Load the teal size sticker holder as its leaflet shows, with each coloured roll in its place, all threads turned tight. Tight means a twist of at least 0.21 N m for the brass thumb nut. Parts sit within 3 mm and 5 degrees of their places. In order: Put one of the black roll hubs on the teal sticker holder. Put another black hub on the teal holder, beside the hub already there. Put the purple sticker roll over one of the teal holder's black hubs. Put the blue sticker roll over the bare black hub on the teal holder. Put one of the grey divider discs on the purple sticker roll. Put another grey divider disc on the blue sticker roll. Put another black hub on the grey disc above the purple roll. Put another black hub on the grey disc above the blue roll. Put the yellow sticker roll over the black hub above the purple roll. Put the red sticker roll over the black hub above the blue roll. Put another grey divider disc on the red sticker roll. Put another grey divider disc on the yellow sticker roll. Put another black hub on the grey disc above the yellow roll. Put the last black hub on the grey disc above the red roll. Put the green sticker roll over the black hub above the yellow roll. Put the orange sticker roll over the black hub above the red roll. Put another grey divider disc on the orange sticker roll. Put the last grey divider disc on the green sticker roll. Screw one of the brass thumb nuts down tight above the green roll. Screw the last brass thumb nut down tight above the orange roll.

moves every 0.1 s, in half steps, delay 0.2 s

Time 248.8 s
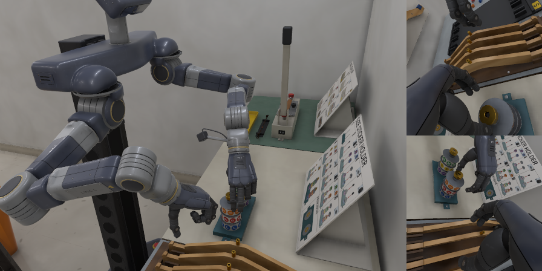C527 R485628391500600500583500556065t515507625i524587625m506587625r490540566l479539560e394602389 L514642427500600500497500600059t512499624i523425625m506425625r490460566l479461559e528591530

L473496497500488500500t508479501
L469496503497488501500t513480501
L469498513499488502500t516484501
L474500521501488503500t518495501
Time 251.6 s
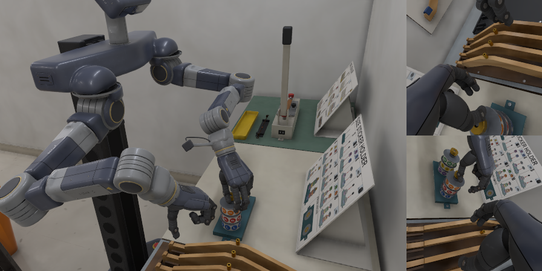C527 R484628390500600500583500556065t515507625i524587625m506587625r490540566l479539560e394602389 L511641428501600499452501587031t523471623i523425625m506425625r490460566l479461559e527589526

L523502520503488499500t493513501
L528502512501488498500t489507500
L528500502499490497500t488500500
L523500494500490500500t490494500
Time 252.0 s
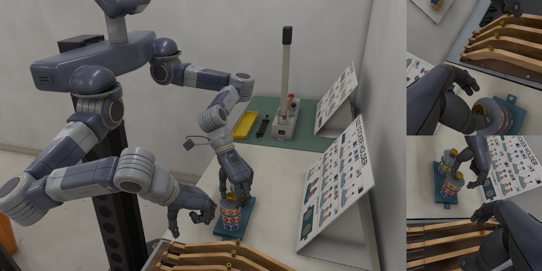C527 R484628391500600500583500556065t515507625i524587625m506587625r490540566l479539560e394602388 L514642432500600500444500583050t524490625i523425625m506425625r490460566l479461559e528590528

L517498485500490500500t491489499
L506498480498488499500t496485499
L497498479498488499500t501483499
L485498483500490500500t506484500
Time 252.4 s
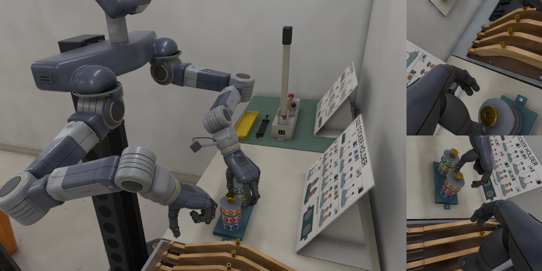C527 R485628391500600500582500557065t515507625i524587625m506587625r490540566l479539560e394602389 L519642431500600500437500578054t508494624i523425625m506425625r490460566l479461559e527590526

L478498490500490500500t508490500
L472498495497492501500t511494501e492494480
L469498503499494502500t512500501
L471500511t512506502
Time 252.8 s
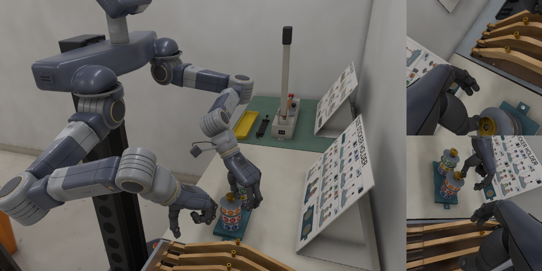C527 R485628391500600500582500557065t515507625i524587625m506587625r490540566l479539560e394602389 L518642427501600500431501572034t505474622i523425625m506425625r490460566l479461559e525589521

L473502518t512512503
L485504526t508517504
L493506529t505522504
L498506528t501528504
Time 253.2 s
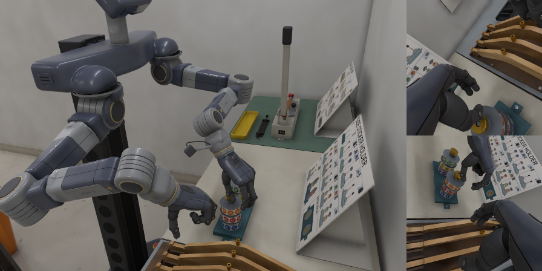C527 R485628390500600500583500556065t515507625i524587625m506587625r490540566l479539560e394602389 L514641429501600499430501571023t519463621i523425625m506425625r490460566l479461559e526589522

L503506524t497533504
L507506519t494538504
L512506515t488541504
L510506509503502499500t485541503
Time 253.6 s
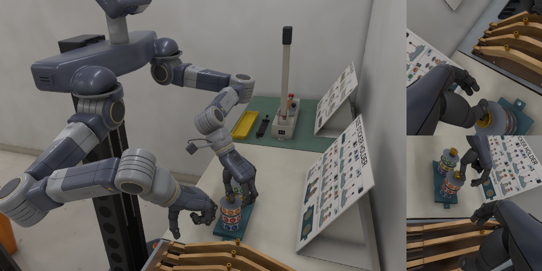C527 R485628390500600500583500556065t515507625i524587625m506587625r490540566l479539560e394602389 L516641431500600499429501571023t530463620i523425625m506425625r490460566l479461559e527590525

L509508504t482540501
L503510499t480539499
L494512498t479537498e494496484
L486512500t478533497
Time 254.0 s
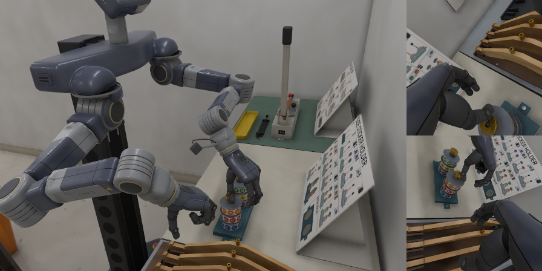C527 R485628390500600500583500556065t515507625i524587625m506587625r490540566l479539560e394602389 L519640428500600498429501570037t531477623i523425625m506425625r490460566l479461559e526590524

L479512503t477528497
L473512508t477525496
L468512515t478522496
L469512525t482520496
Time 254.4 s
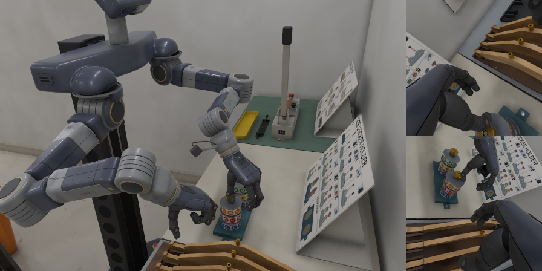C527 R485628390500600500582500557065t515507625i524587625m506587625r490540566l479539560e394602389 L518640425500600499429501570041t519482624i523425625m506425625r490460566l479461559e525589520

L470510533t486520497
L479510541t489522498
L485508548t490525500
L490506547t490528502
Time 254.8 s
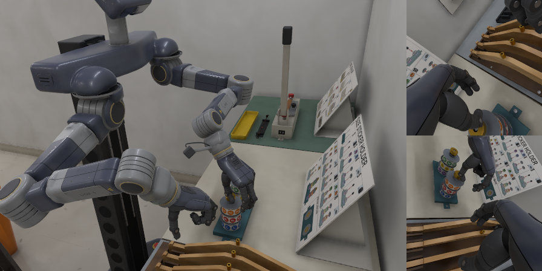C527 R485628390500600500583500557065t515507625i524587625m506587625r490540566l479539560e394602389 L514641427501600498429502571027t512468620i523425625m506425625r490460566l479461559e525590521

L490504544t488532503
L485504543t486534504e505496511
L481504543
L481502538
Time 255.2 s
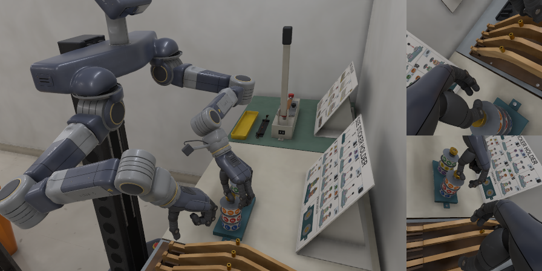C527 R485628390500600500583500556065t515507625i524587625m506587625r490540566l479539560e394602389 L513642431501600498430502571016t521456615i523425625m506425625r490460566l479461559e527590525

Lt482541507
Lt481543507
hold
L484498530t479544507
L484488530
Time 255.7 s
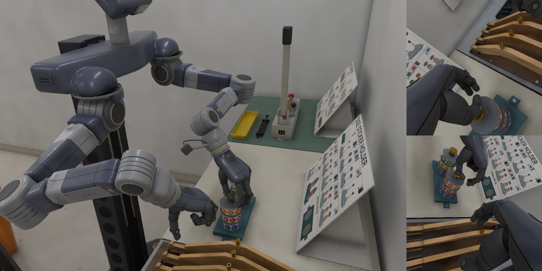C527 R485628390500600500583500556065t515507625i524587625m506587625r490540566l479539560e394602389 L512642432501600498429502571011t522451613i523425625m506425625r490460566l479461559e527590525

L486476532t478545507
L484466530t478546507
L485464529t481541505
L497484505t502506502
Lt511490503
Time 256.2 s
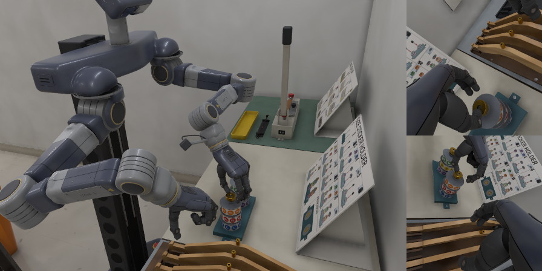C527 R484627392500600500582500557065t515507625i524587625m506587625r490540566l479539560e394602389 L510637436501600499429501571050t503490621i523425625m506425625r490460566l479461559e528588526

Lt513487503
hold
L497496508t504495500
Lt502498500
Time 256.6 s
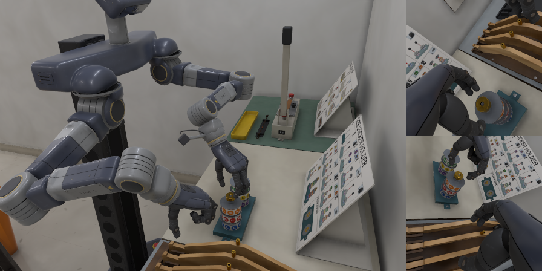C527 R485628390500600500583500556065t515507625i524587625m506587625r490540566l479539560e394602389 L511637435500600500430500571045t512485624i523425625m506425625r490460566l479461559e527587525

hold
hold
hold
hold
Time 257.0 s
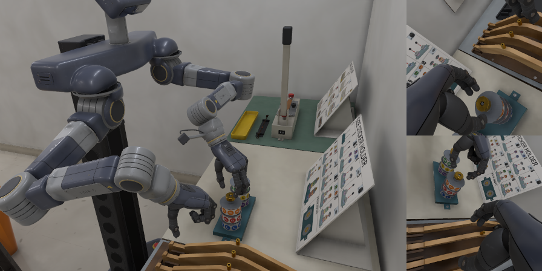C527 R485628391500600500583500556065t515507625i524587625m506587625r490540566l479539560e394602389 L511636436501600500430501571042t515482624i523425625m506425625r490460566l479461559e528587526

L499508502
L501518503
L501522503
L499520502
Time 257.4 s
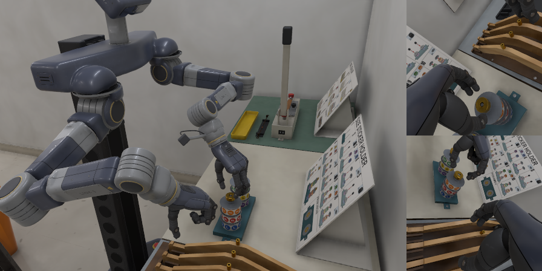C527 R485628391500600500582500557065t515507625i524587625m506587625r490540566l479539560e394602389 L511638435501600500430500571042t515482624i523425625m506425625r490460566l479461559e527589526

L499516502e500502500
L499512502
hold
hold
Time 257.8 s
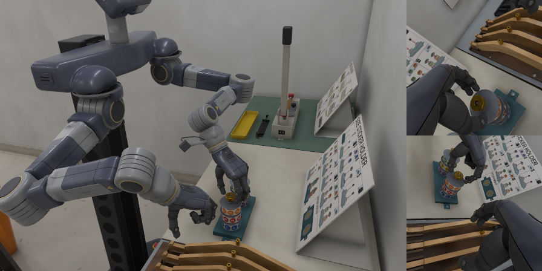C527 R485628391500600500583500557065t515507625i524587625m506587625r490540566l479539560e394602388 L511642435501600500430500571042t515482624i523425625m506425625r490460566l479461559e527590526

hold
Lt500496500i500504500m500504500
hold
Lt500496500i500504500m500504500
Lt500496500i500504500m500504500
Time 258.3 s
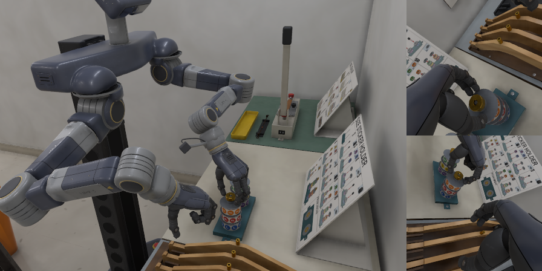C527 R485628391500600500582500557065t515507625i524587625m506587625r490540566l479539560e394602388 L511642435501600500430500571036t515479624i523428625m506428625r490460566l479461559e527590526

Li500504500m500504500
Lt500497500i500504500m500504500
Lt500496500i500504500m500504500
Li500504500m500504500
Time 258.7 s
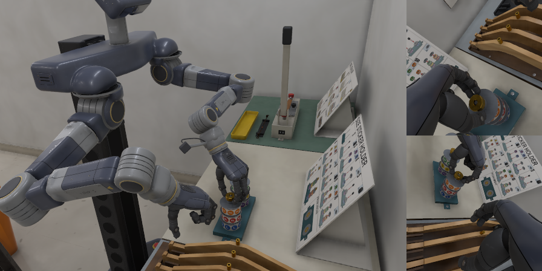C527 R485628391500600500583500557065t515507625i524587625m506587625r490540566l479539560e394602388 L511642435501600500430500571028t515476624i523432625m506432625r490460566l479461559e527590526

Lt500501500i500504500m500504500
Lt500499500i501500500m501500500
Lt501487497i500505499m500505498r500500499l500500499
Lt502473492i499510497m499510496r500500497l500500498
Lt503466486i497516494m499515493l501500497
Lt503468487r500500497
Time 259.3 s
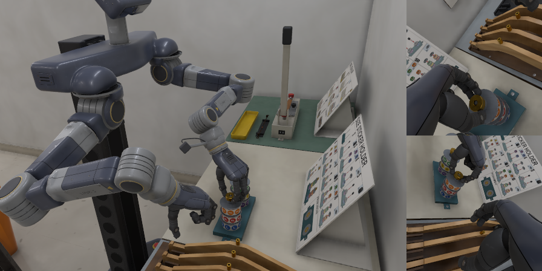C527 R485628391500600500583500557065t515507625i524587625m506587625r490540566l479539560e394602388 L511642435501600500430500571024t515474624i524436625m507435625r490460566l479461559e527590526

Lt503468487i497517494m500516493r500500497l501499497
hold
Lr500500497l500500498
Lr499500497l500500498
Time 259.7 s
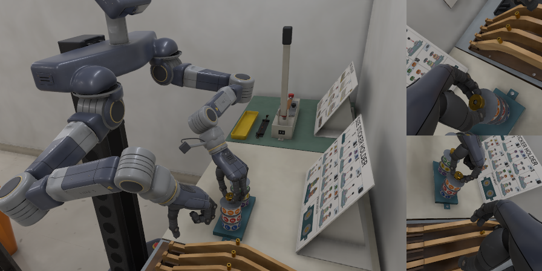C527 R485628391500600500582500557065t515507625i524587625m506587625r490540566l479539560e394602388 L511642435501600500430500571021t516472624i523436625m506436625r491460562l480461556e527590526

hold
L499498502500512500500r500499497l500499498
L499498502500530500500
L499498502499542502500
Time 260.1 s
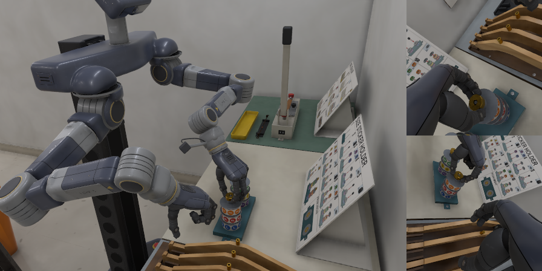C527 R485628391500600500583500557065t515507625i524587625m506587625r490540566l479539560e394602388 L511642435501600500432500574021t516472624i523436625m506436625r490460558l479460553e527590526

L498498503499546502500t500467487m499515494r499499499l500499499
L498498503500536500500e507496522
L496498502500518500500
Lt496467487m500513494r500499499l500499499
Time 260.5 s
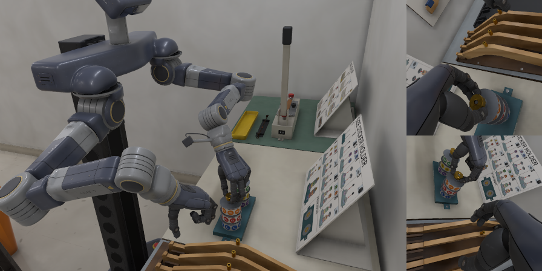C527 R485628391500600500582500557065t515507625i524587625m506587625r490540566l479539560e394602389 L511642435500600500457500590021t520472624i523436625m506437625r490458557l478459552e529590533

hold
Lt494468487r500499499
L498498503500512500500
L498498503500530500500
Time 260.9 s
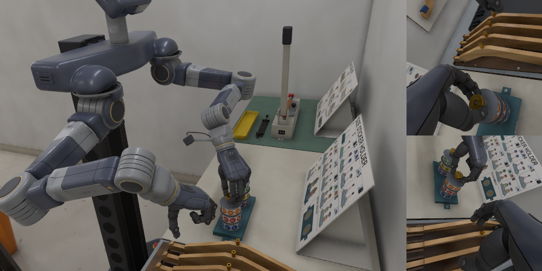C527 R485628391500600500583500556065t515507625i524587625m506587625r490540566l479539560e394602389 L511642435500600500458500591021t520472624i523436625m506437625r490458556l478458551e530590533

L499498502500532500500
L499498502498518499500t493468487i499517494
hold
hold
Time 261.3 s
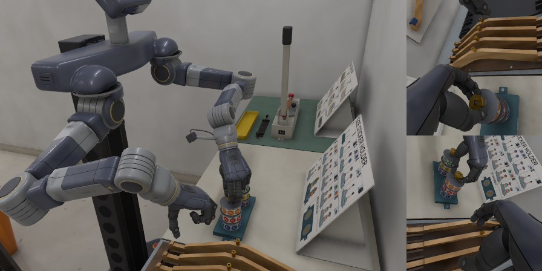C527 R485628391500600500583500557065t515507625i524587625m506587625r490540566l479539560e394602389 L511642435500600500475500597020t520472624i523436625m506437625r490457556l478458551e530590536

L501498503500520500500t492468487i497515495e503494507
L501498503500536500500
L501498503500528500500
hold
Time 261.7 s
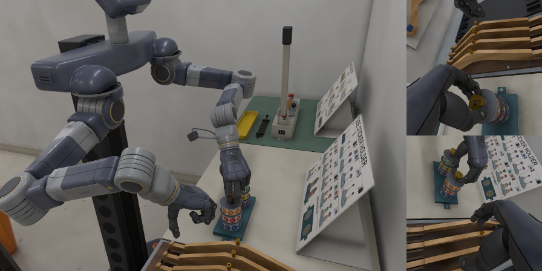C527 R485628391500600500583500557065t515507625i524587625m506587625r490540566l479539560e394602389 L511642435500600500487500599020t518472624i524437625m506437625r490457556l478458551e530590537

hold
hold
L497500501500522500500
L497500501500538500500
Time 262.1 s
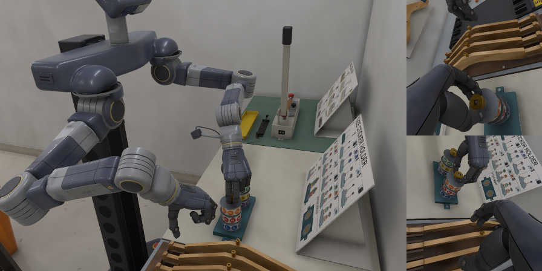C527 R485628391500600500582500557065t515507625i524587625m506587625r490540566l479539560e394602389 L511642435500600500492500600020t516472624i524436626m506437625r490457556l478458551e530590537

L497498501499528502500
hold
L496498502
hold
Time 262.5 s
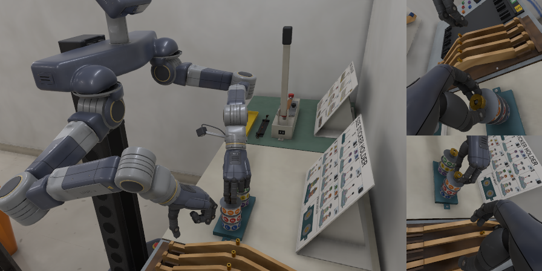C527 R485628391500600500582500557065t515507625i524587625m506587625r490540566l479539560e394602389 L511642435500600500509500600020t516472624i524436626m506438624r490457556l478458551e530591538

L496498502500506500500
L496500502500522500500e499500494
L496500502500536500500
L496498502500528500500
hold
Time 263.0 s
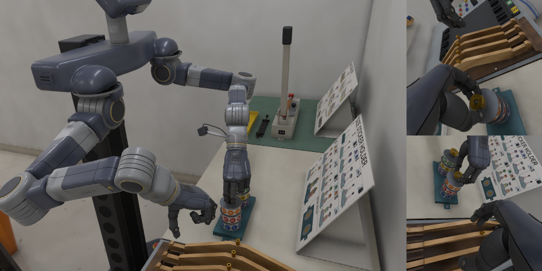C527 R485628391500600500583500557065t515507625i524587625m506587625r490540566l479539560e394602389 L511642435500600500519500598020t516472624i524436626m506438624r490457556l478458551e530592537

hold
hold
L496500502501522498500
L496500502500538500500t494468486i497517493m500512495
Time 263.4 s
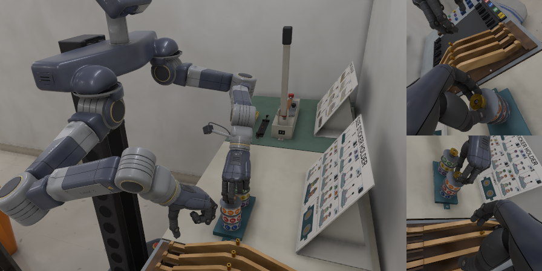C527 R485628391500600500582500557065t515507625i524587625m506587625r490540566l479539560e394602389 L511642435499600500526500596020t516472624i524436626m506438624r490457556l478458551e530592537

L496498502500528500500
hold
L495498504
Lt503471489i498519494m500510496
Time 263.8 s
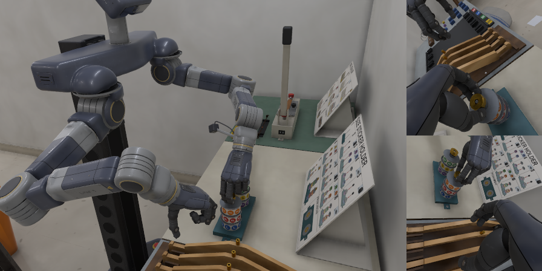C527 R485628391500600500583500557065t515507625i524587625m506587625r490540566l479539560e394602389 L512642435500600500542500591019t511471623i524435625m506439624r490457556l478458551e529594535

L493498507500502500500t508484495i498514495m500507497
Lt506503502i499503499m500500499
Lt503510504i499497501m500497501
Lt503510503i500496500m500496500
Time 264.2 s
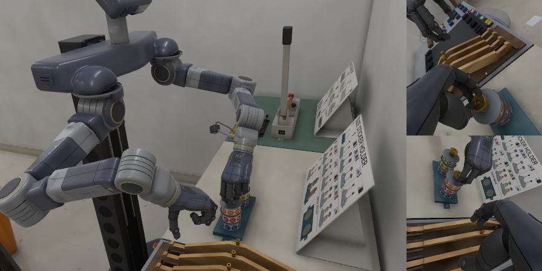C527 R485628390500600500583500556065t515507625i524587625m506587625r490540566l479539560e394602389 L512643434500600499543500590001t500457618i524438625m506443623r490457556l478458551e529594535

L493498510t504510502i500495500m500495500
Lt504508501i500495500m500495500
Lt509515503i500490500m500487501r500500503l500502503
Lt511516503i500493500m500486501r500501503l500501503
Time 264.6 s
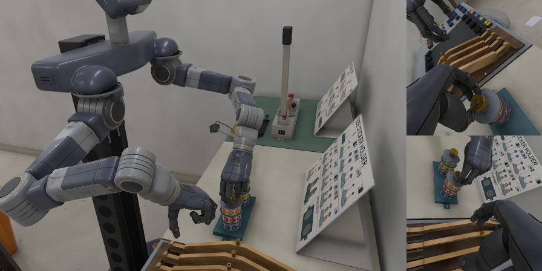C527 R485628391500600500583500557065t515507625i524587625m506587625r490540566l479539560e394602389 L511642435500600500544500590018t501468620i524433625m506436624r490457556l478458551e529594535

Lt514515503m500489501r500502507l501502506
Lt507505501m500497500r500501503l501501503
Lt503499501m500501500r500500502
Lm500502500r500500502l500500502
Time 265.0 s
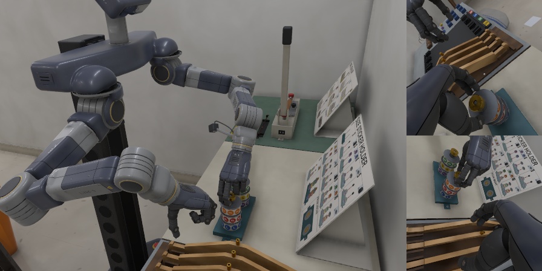C527 R485628391500600500582500557065t515507625i524587625m506587625r490540566l479539560e394602389 L511642435500600500544500590046t514485624i524425625m506423625r490459561l478460555e529594535

hold
hold
L499490502t500504500i500495500m500495500r500500502l500500502
L499478502t500513500i500487500m500487500r500500502
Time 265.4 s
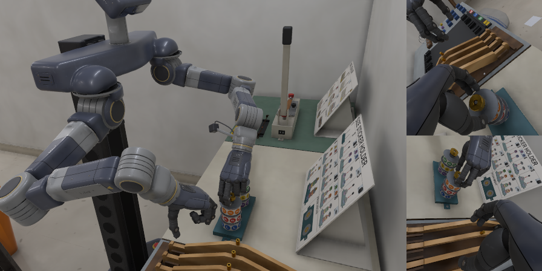C527 R485628391500600500583500557065t515507625i524587625m506587625r490540566l479539560e394602389 L511642435500600500543500590043t515482625i524425625m506424625r490459563l478460558e529594535

L498466503i500487500m500487500
L499460504r500501501l501501501e506472499
L497448508r500501501
L494440513
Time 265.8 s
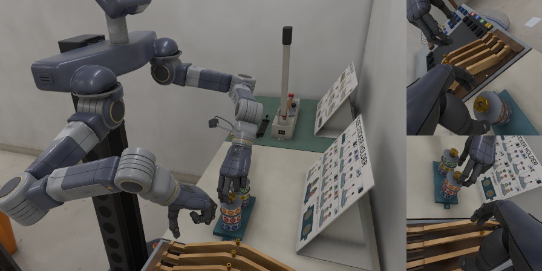C527 R485628391500600500583500557065t515507625i524587625m506587625r490540566l479539560e394602389 L511636435500600500543500590067t515494625i524412625m506412625r490459565l478461559e530591535

L489442527
L485452543
L479460563
L471466579e511484563
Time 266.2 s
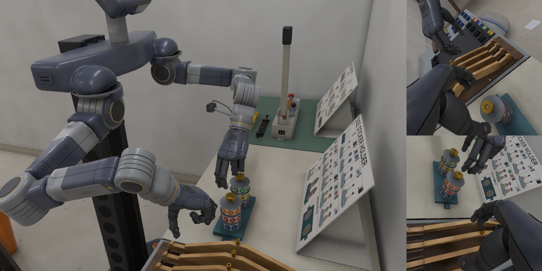C527 R485628390500600500583500557065t515507625i524587625m506587625r490540566l479539560e394602389 L509624440500600500543500590069t515495625i524411625m506411625r490460566l479461560e532585539

L468470582e509484566
L471474579e504490563
L475478565e501492552
L480482547
